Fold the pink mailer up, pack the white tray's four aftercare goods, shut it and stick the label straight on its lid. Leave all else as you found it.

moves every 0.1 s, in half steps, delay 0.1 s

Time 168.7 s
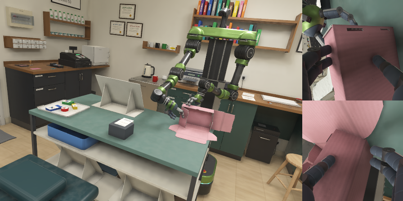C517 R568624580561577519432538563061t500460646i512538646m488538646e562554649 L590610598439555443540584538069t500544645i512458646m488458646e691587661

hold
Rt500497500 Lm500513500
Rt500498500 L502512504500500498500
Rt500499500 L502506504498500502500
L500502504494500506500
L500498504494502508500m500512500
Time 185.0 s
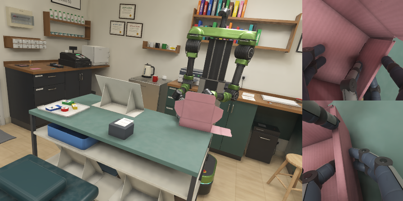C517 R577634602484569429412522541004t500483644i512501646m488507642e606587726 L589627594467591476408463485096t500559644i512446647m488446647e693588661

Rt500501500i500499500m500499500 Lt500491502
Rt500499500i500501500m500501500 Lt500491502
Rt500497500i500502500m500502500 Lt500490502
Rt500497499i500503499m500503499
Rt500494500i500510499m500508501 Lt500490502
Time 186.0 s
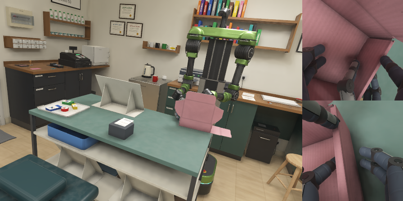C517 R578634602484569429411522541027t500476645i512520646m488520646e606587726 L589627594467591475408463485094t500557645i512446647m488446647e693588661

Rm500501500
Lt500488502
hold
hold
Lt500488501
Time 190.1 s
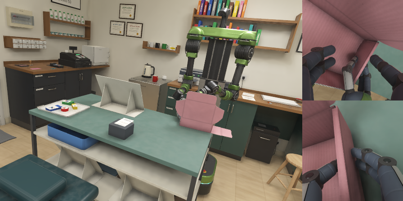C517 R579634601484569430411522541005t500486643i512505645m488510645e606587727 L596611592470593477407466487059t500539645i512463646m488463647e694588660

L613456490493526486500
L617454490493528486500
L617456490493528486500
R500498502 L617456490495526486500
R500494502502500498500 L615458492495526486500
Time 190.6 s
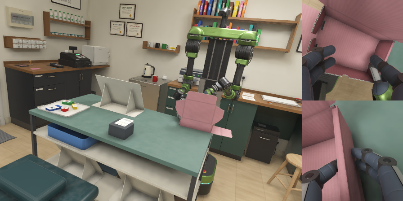C517 R579634601484569430411521541005t500486643i512505645m488510645e606587727 L618602589475594477403475505059t500539645i512463646m488463647e698588664

R500482500512500495500 L617464492495524488500
R502468498527500491500 L617472492497522490500
R500460494539500488500 L616480494498520492500
R498458492545500486500 L616482494498518492500
R496460492547500485500 L616484494498518494500
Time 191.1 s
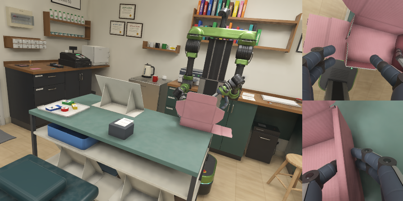C517 R579631601487577438412520543005t500486643i512505645m488510645e604587723 L641595587478595478404482521059t500539645i512463646m488463647e700588665

R497462490549500485500 L610484494498516494500
R497466488549502485500 L580490498498512496500
R497470486549502485500 L544494500
R497474484547500485500
R495476482547500483500
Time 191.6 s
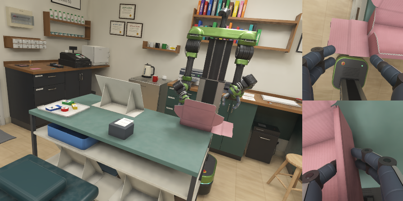C517 R579624599496595468414513549005t500486643i512505645m488510644e597588706 L660593586478595479406485531059t500539645i512463646m488463647e700588665

R495478482547500485500
R495478480547500485500
R495482480547500485500
R495488478547500485500
R495494478549500485500
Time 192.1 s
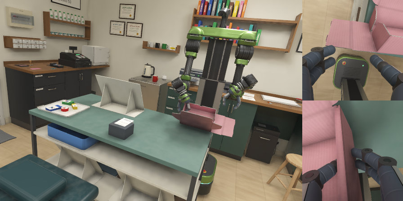C517 R578621596507600500415506553004t500486643i512505645m488509644e589583684 L661593586478595479406486532059t500539645i512463646m488463647e700588665

R495496478547500485500
R495496480547500485500
R497500484547500485500
R501502490547500485500
R504508498547500485500
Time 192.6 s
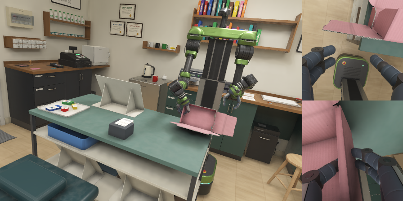C517 R577620592518592534415497553004t500486643i512505645m488509644e582573664 L661593586479595479406486531059t500539645i512463646m488463647e700588665

R510512509545500484500
R513516517543500486500
R511512519531500490500
hold
Rt500519491i500481490m500484492
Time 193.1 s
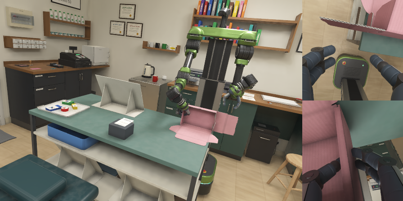C517 R579622594527575561415489551004t500486643i512505645m488509645e577561649 L661593586479595479406486531059t500539645i512463646m488463647e700588665

hold
hold
hold
Rt500510496i500490495m500492496 L515500481496500502500
Rt500499500i500499500m500499500 L532502462492498504500
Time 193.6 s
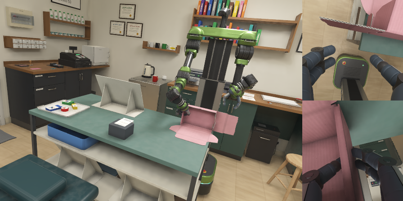C517 R579622594527573562415489551004t500486643i512505645m488509645e577560648 L661593586478595479406486531059t500539645i512463646m488463647e700588665

Rt500499500i500501500m500501500 L545502444488498505500
R500498504502498498500t500498500i500503500m500503500 L549502445486498505500
Rt500497500i500504500m500504500 L536502460
Rt500491500i500513500m500509500
R500496504t500480501i500523501m500518501 L506500494498500502500
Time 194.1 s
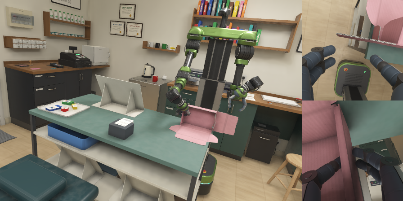C517 R579622594527573563414489550011t500483644i512508646m488512645e577559647 L668593577476593472406485532059t500539645i512463646m488463647e700588661

R498494498498498498500t500475502i500528501m500525502
R492490471490494497500t500481501i500524500m500522501
R483486441482490497500t500491500i500515500
R478482421470486498500t500498500m500507500
R477478417462482502500
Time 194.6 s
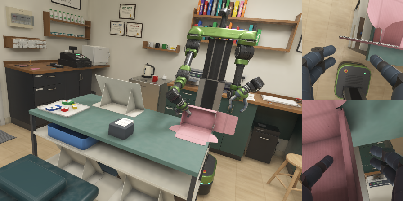C517 R578622590527575561413492548066t500457645i512540646m488539647e575554643 L669593576475592471406485532059t500539645i512463646m488463647e700588661

R480478427458480506500
R481476439456478508500
R486476455455476510500
R488474467457474512500
R491472477457474512500
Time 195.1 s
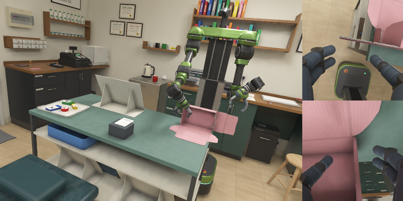C517 R574618575517590541407501536069t500457645i512542647m488542647e575548638 L669593576475592471406485532059t500539645i512463646m488463647e700588661

R493470484459474512500 L500498502
R497470490459474514500
R498468494461472514500
R500466500459472514500
R502464504461474514500
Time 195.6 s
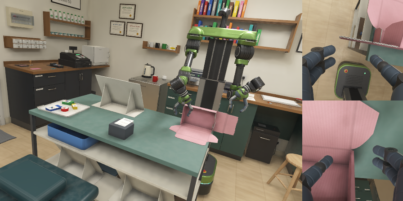C517 R572612570503599515402500518069t500457645i512542647m488542647e579560648 L669593576475592471406484532059t500539645i512463646m488463647e700588661

R502464506459474514500
R503464510461474514500
R505462512461474516500
R507462514461474516500
R509460517461474516500
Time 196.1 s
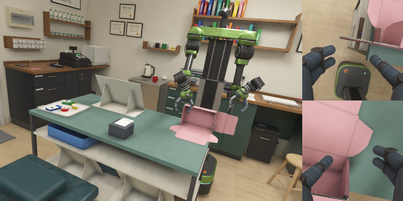C517 R572605570492599486400492500069t500457645i512542647m488542647e583570658 L669593576475592471406484532059t500539645i512463646m488463647e700588661

R511460521461472516500
R515458525461472516500
R516460529463472516500
R520460533463470518500
R526464537465470518500
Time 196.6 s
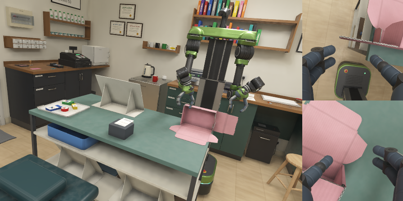C517 R574597573487589457404479484069t500457645i512542647m488542647e587578670 L669593576475592471406484532059t500539645i512463646m488463647e700588661

R536470542469468522500
R547478549473466525500
R563484550478466529500
R577488550482466531500
R590492545488468535500
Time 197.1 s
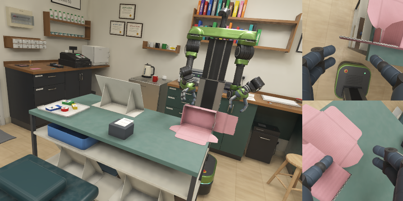C517 R582591581486576436414459470069t500457645i512542647m488542647e593584685 L669593576475592471406485532059t500539645i512463646m488463647e700588661

R598496541492470538500
R604502534494472540500
R605508528496472540500
R603516518498472542500
R600526507500472542500
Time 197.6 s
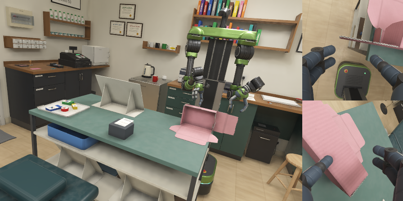C517 R602590588482567428436436457069t500457645i512542647m488542647e600587695 L669593576475592471406485532059t500539645i512463646m488463647e700588661

R594536495502474542500
R589546483502474542500
R584550469502476544500
R574550462500476542500
R552536471500482530500
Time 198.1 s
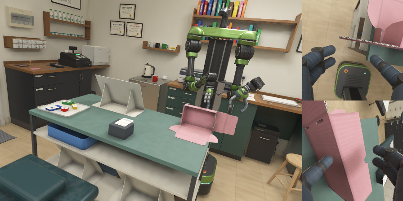C517 R621598586476561424467422447069t500457645i512542647m488542647e605586694 L669593576475592471406485532059t500539645i512463646m488463647e700588661

R529520486
hold
R502500502
hold
R498498502
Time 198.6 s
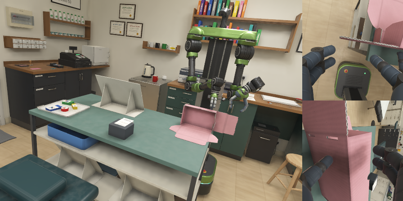C517 R627603582474558423482418445069t500457645i512542647m488542647e608585691 L669593576475592471406484532059t500539645i512463646m488463647e700588661

hold
hold
R496498502 L498498504
hold
hold
hold
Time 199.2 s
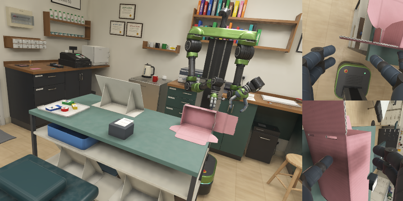C517 R627603582474558423482418445069t500457645i512542647m488542647e608585691 L669593576475592471406484532059t500539645i512463646m488463647e700588661

hold
R500524506 L490538501500502500500
R500546506 L480576501502504502500
R496558502 L472606502504504502500
R494550494 L470610500504506502500
R494532494 L472600498
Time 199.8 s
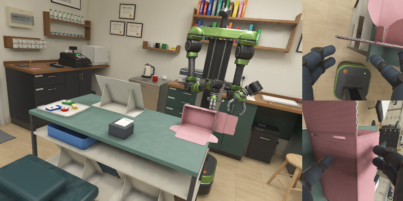C517 R627608582474558423482418445069t500457645i512542647m488542647e607586693 L667603576474593473407483533059t500539645i512463646m488463647e700588664

R496520496500500500500 L474582493504504502500
Ri500495500m500495500 L475554475510504507500
Ri500493500m500493500 L476530457520506509500
Ri500491500m500491500 L475514447527510514500
Ri500490500m500490500 L475510447533514516500
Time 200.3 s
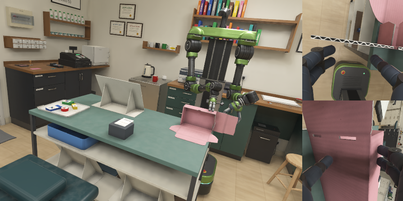C517 R626611581474557422482418446075t500457645i512548646m488549646e607586693 L661618572470593479409479535059t500539645i512463646m488463647e700588662

Ri500489500m500489500 L472510454537516518500
Ri500488500m500488500 L472510458539516518500
Ri500487500m500487500 L468510464541514514500
Ri500487500m500487500 L464510466543510512500
Ri500486500m500486500 L457512472546506507500
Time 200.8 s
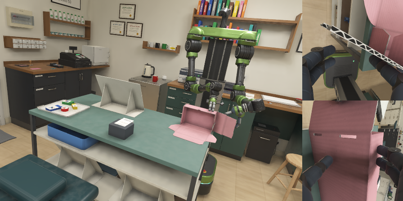C517 R626611581474556422482417447074t500457645i512547646m488547646e607586693 L656621563459591507416459536057t500537645i512463646m488463647e698584639

Ri500485500m500486500 L455512476546504503500t500503500
Rm500485500 L451510475544502496500
Ri500484499 L449506473545500490500t500503501
Rm500485500 L446504465541500486500
Ri500484498m500485499 L442502461537498482500
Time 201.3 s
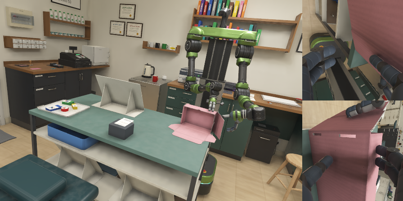C517 R626611581474556422481417447072t500457645i512546647m488545646e607586693 L647623558458583537418448524058t500538645i512463646m488463647e694575618

R500510506m500484499 L436500460529498480500
Ri500483498 L428500468525496475500
L418500490519498475500
Ri500483499m500484500 L415500507515498475500t500502500
L437500517509500482500
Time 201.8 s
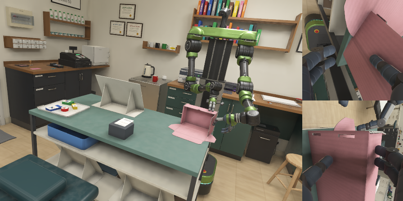C517 R626611580473556421482417447071t500457645i512544646m488544646e607586693 L634624551469577555411456512058t500538646i512463646m488463647e684557597

L463500514t500505500
hold
Lt500505500
L500500504t500505500
Ri500483499
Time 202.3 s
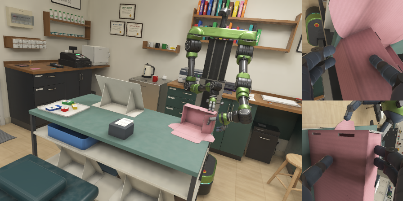C517 R626611581473556421482417448070t500457645i512543647m488543646e607586693 L626624553475577558408463510058t500538645i512463646m488463647e679552594

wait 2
R502508504502498500500i500483498 Lt500503500
R500504504500498502500
R500498506498498502500 Lt500502500
R500496506498498502500
R500496506
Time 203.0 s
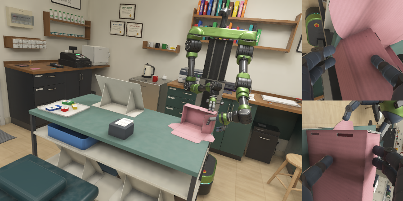C517 R626610581473554420482416449067t500457645i512540647m488540647e607586694 L626624553475577558408463510061t500541645i512463646m488463647e679552594

Ri500490498m500492499 Lt500500501
Ri500492499m500494500 Lt500499500
R500504504i500494499m500496500 Lt500498500
Ri500496500m500498500 Lt500498500
Ri500497500m500499500 Lt500498500
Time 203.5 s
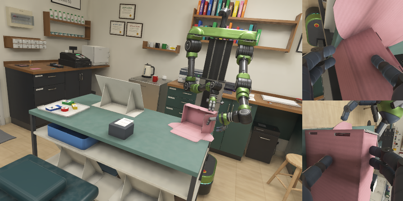C517 R626609581473553420483415450063t500456645i512535646m488536647e606586695 L626624553475577558408462510061t500541645i512463646m488463647e679552594

Ri500498500m500500499
Ri500499500m500501500
Ri500499500m500501500 Lt500499500
R500506504i500501500m500502500
R500514502m500502500
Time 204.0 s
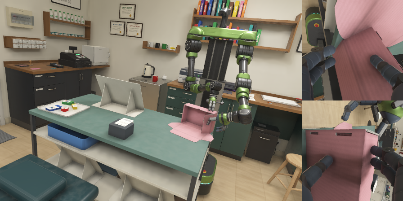C517 R626609581473553420483415449065t500456645i512538647m488538647e606586695 L626624553475577558408462510059t500539645i512463646m488463647e679552595

R500518502i500501500m500502500 L496496508498506496500
Ri500501500m500502500 L487494513495514490500
L479492519493522484500
L473492521491528479500
L475494527493528478500t500501501
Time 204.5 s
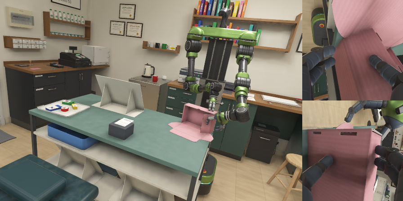C517 R626611582473553419483415450072t500456645i512545646m488545646e606586695 L624623554483580558407468518057t500537645i512463646m488463647e676551594

R498506500502500500500i500495500m500497501 L478492537497528476500t500502501
Rm500496501 L486494539501522478500t500503501
Ri500494501 L492494530t500503500
Ri500493501m500495501 Lt500503500
Ri500492501m500494501 L500498508500504498500t500503500
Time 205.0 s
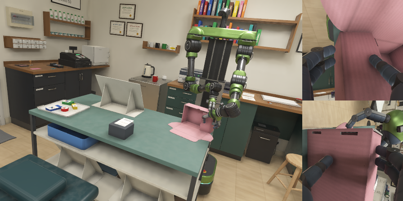C517 R626611582473552419483415450072t500456645i512546646m488546646e606586696 L621623560503581558407481532058t500538646i512463646m488463647e668548595

L500498506500502500500
Ri500492500m500493500 L500498504
Ri500492500
Ri500491500m500493500
R498504500m500493500 L502498504500502500500
R498498500i500491500 L499496510500506494500
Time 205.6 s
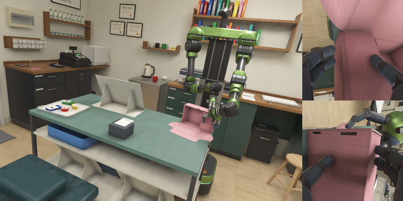C517 R626611581473552419483415451071t500456645i512544646m488544647e606586696 L621622560504581558407481533060t500540646i512463646m488463647e668548595

R498490500m500493500 L499496518499512488500
R498490500 L499494524497518482500t500500499
L499494526497520482500
hold
Ri500497500 L501494514
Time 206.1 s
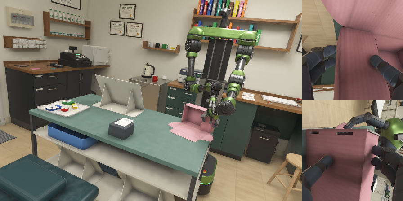C517 R626610581473553420483415450067t500456645i512539647m488539647e606586695 L621622563517581556410490542060t500539645i512463646m488463647e665548596

Rm500499500
Ri500498500
Ri500499500m500501500 Lt500499501
Ri500500501
Ri500501500m500502500 L507498512502506494500t500495500i500505500m500505500
Ri500501500 L519496525507514488500t500495500
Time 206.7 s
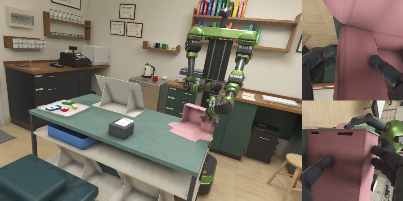C517 R626610581473553420483415449067t500456645i512539647m488540647e606586695 L621622563519581556410491543060t500540646i512463646m488463647e664548597

Ri500501500m500502500 L530496534509520480500t500495500i500505500m500505500
Rt500502500i500501500m500502500 L536494532507516476500t500495500i500505500m500505500
Ri500501500 L535494526507508476500t500495500i500505500m500505500
Ri500501500 L531496520505500478500t500499500i500505500m500505500
Ri500501500 L525496515505496484500t500501500i500505500m500505500
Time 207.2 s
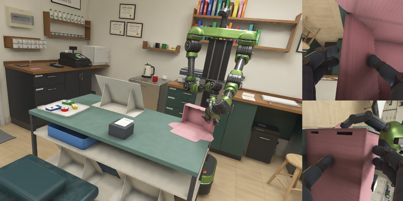C517 R626610581473554420483416449069t500456645i512541647m488542647e606586695 L626621568533575557414500551047t500534646i512470646m488470647e662548598

L519498511505496488500i500505500m500505500
R498498500 L514498509502496494500i500505500m500505500
Ri500501500 L506500506502498498500i500505500m500505500
L500502506500500502500i500505500m500505500
L496502508500500504500t500499500i500501500m500501500
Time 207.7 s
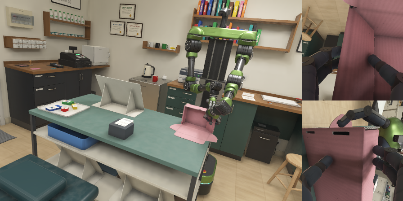C517 R626610581473554420483416449070t500456645i512542647m488542647e606586695 L630621569538571560413505548042t500535645i512477647m488477647e663548598

Rt500502501 L496502508500500506500t500489498i500507498m500507498
L494502508500500506500t500479495i500515495m500515495
L496504506500500506500t500473491i500521492m500521492
Rt500502500 L498504504500500506500t500480493m500518493
L502502502t500488497i500514496m500513496
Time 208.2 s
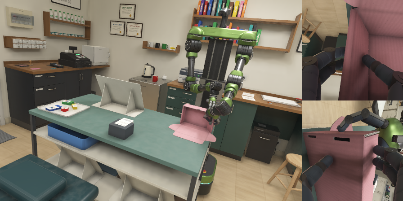C517 R626610581473554420483416449069t500457646i512542647m488542647e606586695 L629622570535572560413502549018t500521642i512486644m488486644e663549598

L506500498500498504500t500491498i500512497m500511497
L510502497500496504500t500488497i500513497m500512497
L512504497t500484495i500514495m500513496
Rt500499500 L510504497500496502500t500482493m500513495
Rt500499499 Lt500479492i500515494m500515494
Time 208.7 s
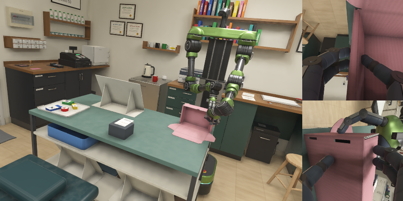C517 R626609581473553420483415449068t500458646i512542647m488542647e606586695 L630622569533572561412500547014t500521643i512490644m488490644e664549598

hold
Rt500499500
L504504502
hold
hold
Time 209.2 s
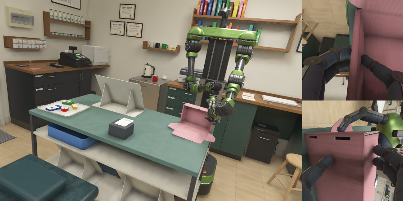C517 R626610581473553420483415449069t500456646i512542647m488542647e606586695 L630622568532572561411499546013t500521643i512491644m488491644e665548597

hold
hold
hold
hold
Lt500481493i500515494m500515494
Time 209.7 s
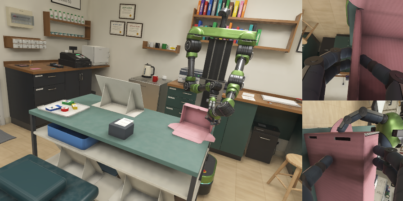C517 R626610581473553420483415449070t500456646i512542647m488542647e606586695 L630622568532572561411500546009t500518643i512492644m488492644e665548597

hold
hold
hold
Lt500482492i500514494m500514494
hold
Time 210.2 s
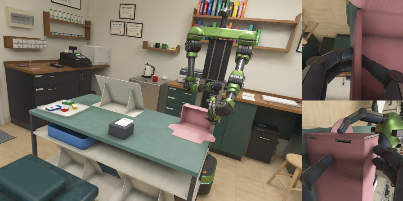C517 R626610581473553420483416449070t500456646i512542647m488542647e606586695 L630622568532572561411500546004t500516643i512495644m488495644e665548597

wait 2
R494470506501504488500t500497500i500503500m500503500
R487444511501508478500t500489500i500511500m500511500
R476434527504514468500t500489500i500511500m500511500
R468446540508520464500 L500500504
R453468548512526465500
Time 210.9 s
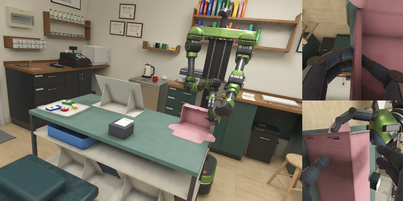C517 R624603583475557421473418449086t500448646i512551647m488551647e606586694 L630622568532572561411500546004t500516643i512495644m488495644e665548597

R443482549516530465500
R435494545516532465500 L500498504500500500500
R434500542516532463500 L500498504498500500500
R440500539514532463500 L496494498490498503500
R450496533512530463500 L492492492481494509500
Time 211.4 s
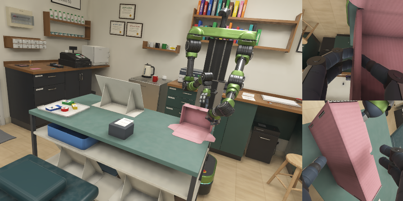C517 R613600592477570432444434451092t500445646i512554647m488554647e602587698 L630622568532572561411500547004t500516643i512495644m488495644e665549597

R458492530508530462500 L490488491473492515500
R462492528508530462500 L494484496469492516500t500487495i500511495m500510496
R462490530506530462500 L500482504465494516500t500489496i500509495m500508497
R462488528508530462500 L501482510463494518500t500486495i500511494m500509496
R460486528508530462500 L503484512461498520500t500488496i500509496m500508497
